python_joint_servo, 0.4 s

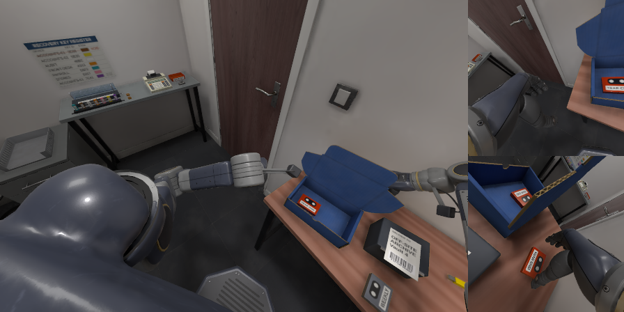R joints 31 67 -50 40 82 -87 -92, 622 -246 64, 14 0 -99, 3 100 0, 94, tips 15 -8 124, 21 101 126, 4 102 126, -12 102 122, -28 100 105. L joints 39 48 -76 128 19 -111 81, 418 115 129, 7 -18 -98, -93 -38 0, 62, tips 15 -8 125, 21 -85 126, 4 -86 126, -12 -86 122, -28 -88 109. Torso joints 591. Base. Camera 102 40 601, 58 35 -74, 52 -86 0
right.servo_j([0.548, 1.175, -0.875, 0.699, 1.438, -1.525, -1.605])
right.gripper.move(0.094)
right.move_thumb(0.015, -0.008, 0.124)
right.move_index(0.021, 0.101, 0.126)
right.move_middle(0.004, 0.102, 0.126)
right.move_ring(-0.012, 0.102, 0.122)
right.move_little(-0.028, 0.100, 0.105)
left.servo_j([0.685, 0.844, -1.333, 2.227, 0.329, -1.931, 1.406])
left.gripper.move(0.062)
left.move_thumb(0.015, -0.008, 0.125)
left.move_index(0.021, -0.085, 0.126)
left.move_middle(0.004, -0.086, 0.126)
left.move_ring(-0.012, -0.086, 0.122)
left.move_little(-0.028, -0.088, 0.109)
torso.move(0.591)
base.move(0.000, 0.000, 0.000)

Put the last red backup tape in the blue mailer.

right.servo_j([0.532, 1.163, -0.873, 0.661, 1.432, -1.504, -1.636])
right.move_thumb(0.015, -0.008, 0.125)
right.move_index(0.021, 0.102, 0.126)
right.move_ring(-0.013, 0.103, 0.122)
right.move_little(-0.028, 0.101, 0.104)
